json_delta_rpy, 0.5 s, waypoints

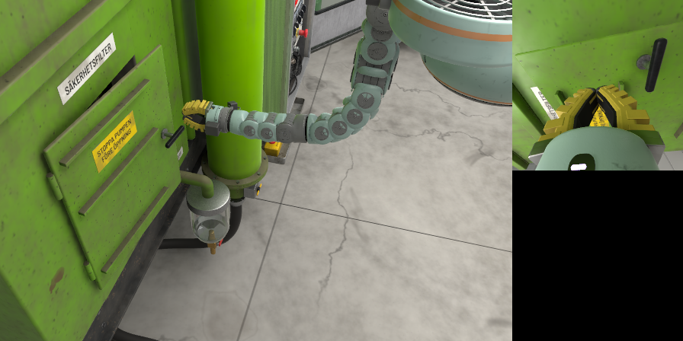R 712 67 1332, 100 0 0, 0 1 -100, 0. Camera 266 1021 2133, 18 -69 -70, -96 -26 1

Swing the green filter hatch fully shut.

{"arm": {"position": {"x": 0.1, "y": -0.1, "z": -104.3}}}
